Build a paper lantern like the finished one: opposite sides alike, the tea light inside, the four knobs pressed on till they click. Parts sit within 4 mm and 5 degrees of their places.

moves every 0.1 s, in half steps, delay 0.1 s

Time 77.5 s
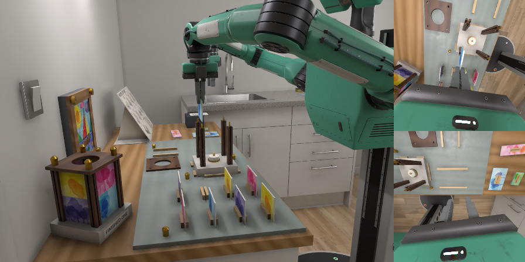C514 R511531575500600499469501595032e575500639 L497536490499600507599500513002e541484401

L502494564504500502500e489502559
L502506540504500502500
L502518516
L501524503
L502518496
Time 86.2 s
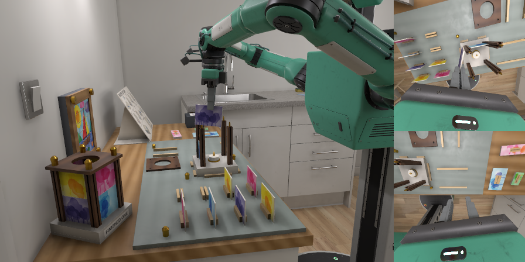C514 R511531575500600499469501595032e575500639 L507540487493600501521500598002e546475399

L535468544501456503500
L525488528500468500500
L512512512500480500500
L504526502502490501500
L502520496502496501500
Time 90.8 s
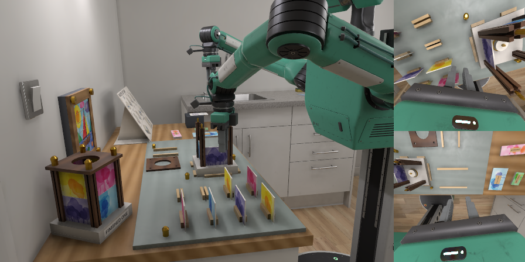C514 R511531575500600499469501595032e575500639 L515574473499600500538500592017e544487387

L515508402498554499500
L513506403498554499500
L513508403500554500500
L515510404500554500500e555522426
L515510404498554499500e557518431
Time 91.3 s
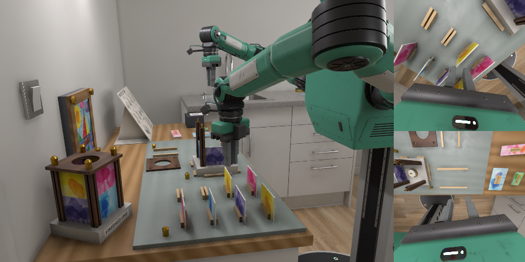C514 R511531575500600499469501595032e575500639 L518576445499600500582500558017e557493364

R503498499 L513510407498552499500e556520438
L512510415500548500500e556522444
L509510436500536500500e541518461
L505508459500524500500
L505504480
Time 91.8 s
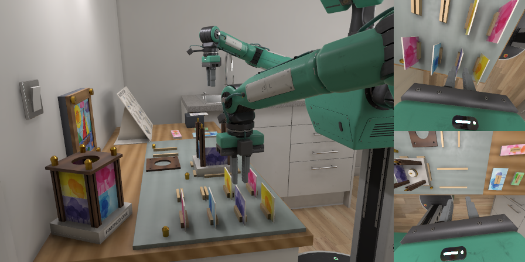C514 R511531575500600499469501595032e575501639 L521579422500600500598500517017e572498348

hold
L502498501497500501500
hold
L500498500500500500500
hold
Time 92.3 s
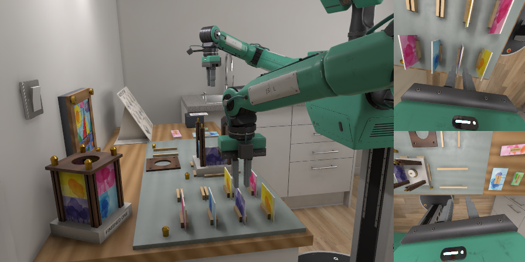C514 R511531575500600499469501595032e575500639 L521580419500600499599500512017e574499347

L503500499
hold
hold
L503518499
L503538499
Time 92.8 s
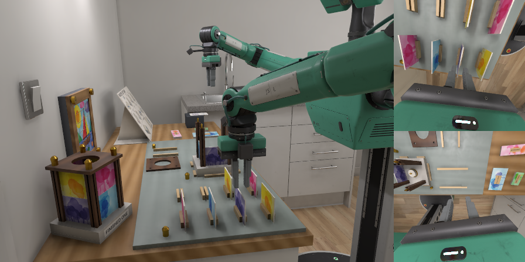C514 R511531575500600499469501595032e575500639 L521580419500600500599500512017e574499346

L502542501
L502532501
L503518499
hold
hold
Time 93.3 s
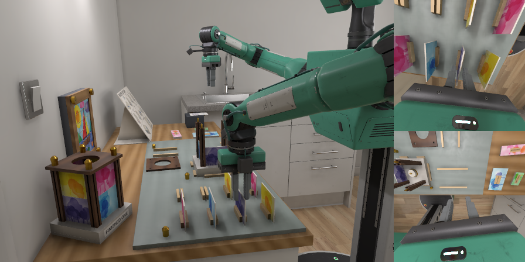C514 R511531575500600499469501595032e575500639 L521589419500600500599500512017e571503347

L503498499502500501483
hold
hold
hold
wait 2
L502478501e500484504
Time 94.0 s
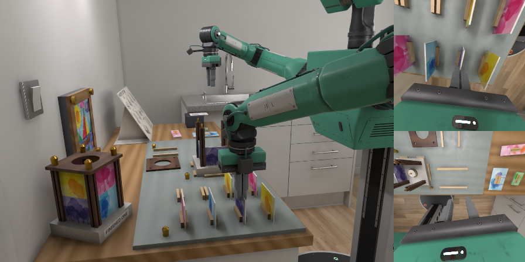C514 R511531575500600499469501595032e575500639 L521589419500600500599500512002e572503347

L502454501500498500500
L500426509500486500500
L500408520500474500500
L497408545502466501500e487454525
L495420566502462501500e470450542
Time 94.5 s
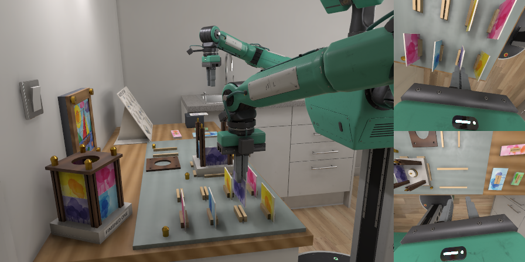C514 R511531575500600499469501595032e575501639 L521575422499600501598501522002e574497347

L492432582502460501500e458452556
L492440591502460501500e454454563
L492446597504462502500e451456570
L491450599504462502500e453458575
L492454602504460502500e457458582
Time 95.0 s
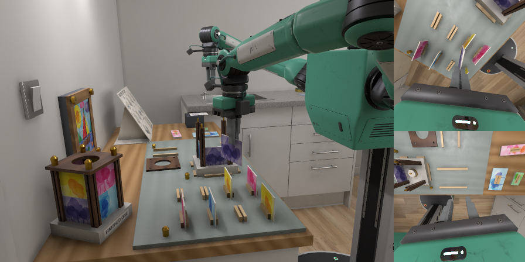C514 R511531575500600499469501595032e575500639 L519556444498600502583501556002e563483362

L491456603504460502500e459460587
L491456603503462503500e464460591
L491458603501462503500e468462595
L491458603501462503500e474466598
L491458603503460503500e480468598
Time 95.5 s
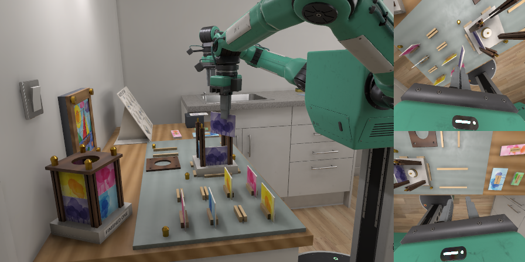C514 R511531575500600499469501595032e575500639 L516545472496600502557501582002e553471386

L490458601503460503500e486470599
L490458601503462503500e489474603
L492462602503462503500e493478604
L491468599501462503500e497484604
L491476593501460503500e501490601
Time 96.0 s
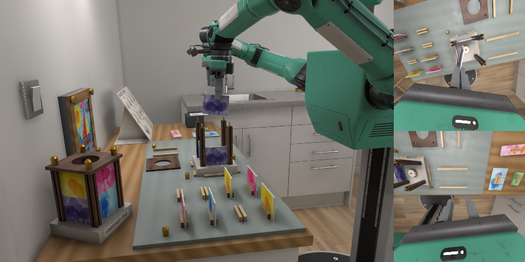C514 R511531575500600499469501595032e574500639 L513534501493600502524500597002e550463414

L493486584501462503500e504496594
L497506560501468503500
L500526535501476503500
L501536513501484503500
L500534500501492503500
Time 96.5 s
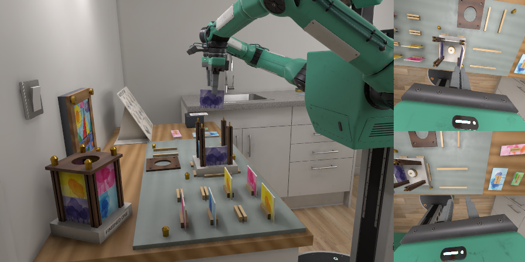C514 R511531575500600499469501595032e574500639 L511534521491600499492500600002e551462435

L501520498
hold
L504498500500500500500
hold
L503500497500500500505
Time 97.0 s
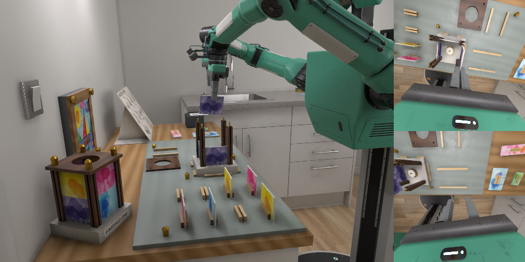C514 R511531575500600499469501595032e574500639 L511539521490600499488500599002e550463437

L502514496501500498500
L502528496501498498500
L501530498
L501522498e494510508
L503514497e498504505
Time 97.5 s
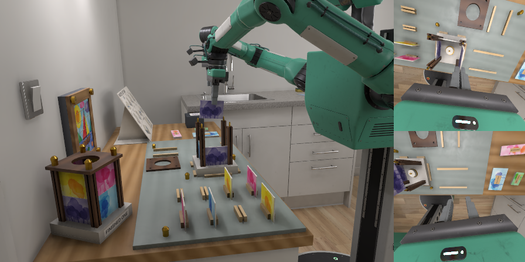C514 R511531575500600499469501595032e574500639 L511544521491600499488500599002e548466437

L505508498e498504504
L505510498501500498500e492512503
L501516498501500494500e488520503
L495524498502500490500e481530503
L495536498503500488500e477538503
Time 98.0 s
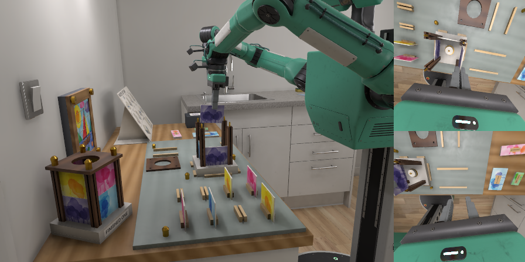C514 R511531575500600499469501595032e574500639 L511548521493600499488500599002e547467437

L497558497501500492500e475542506
L501578498500500496500e477544512
L503586499e478546514
L503586499e480546515
L503578497e483542514
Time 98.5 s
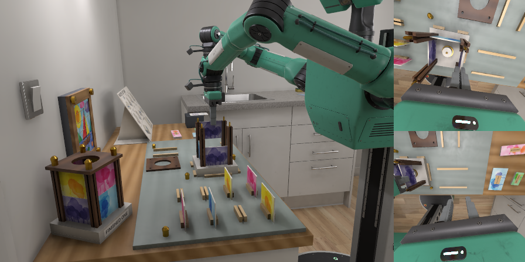C514 R511531575500600499469501595032e574500639 L510563521500600500487500599002e541478439

L503566497e488534512
L503542499
L503524499
hold
L503502497
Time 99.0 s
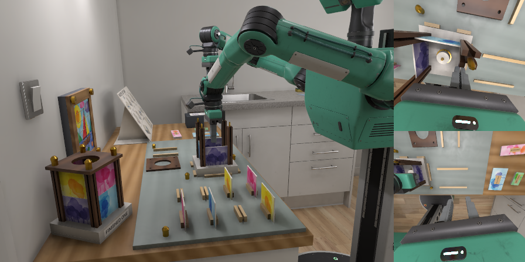C514 R511531575500600499469501595032e574500639 L510580521500600500487500599002e538485441

hold
hold
L503500499500500500515
hold
hold
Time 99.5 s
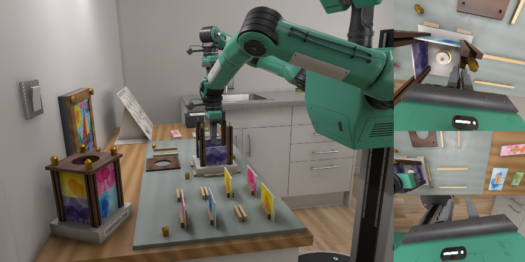C514 R511531575500600499469501595032e574500639 L510581521500600500487500599010e538485441

hold
L502486496
L502468496500502500500
L501460492500506500500
L502464486500512500500
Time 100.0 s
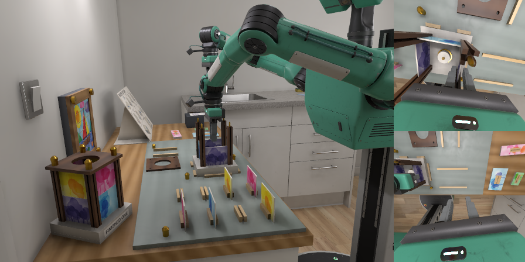C514 R511531575500600499469501595032e574500639 L509577521500600500489500599017e538484441

L500474465500520500500
L497484437500528500500e499490443
L497492418500534500500e500492428
L496496411500538500500e499498419
L497498409500538500500e502504418
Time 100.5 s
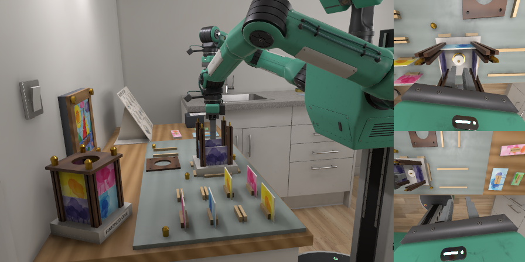C514 R511531575500600499469501595032e574500639 L509573506500600500513500599017e539481428

L497498409500538500500e504506417
L498500407500538500500e509508416
L498500407500536500500e513508418
L498500407500536500500e516510420
L498500407498538499500e518512420
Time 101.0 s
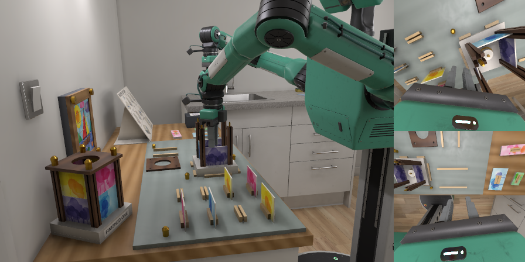C514 R511531575500600499469501595032e575501639 L507573482499600501547500588017e541481404

L498500407498538499500e521514424
L496500406500536500500e525514424
L498500407500536500500e527518425
L498500407500538500500e530518428
L498502407500538500500e533518431
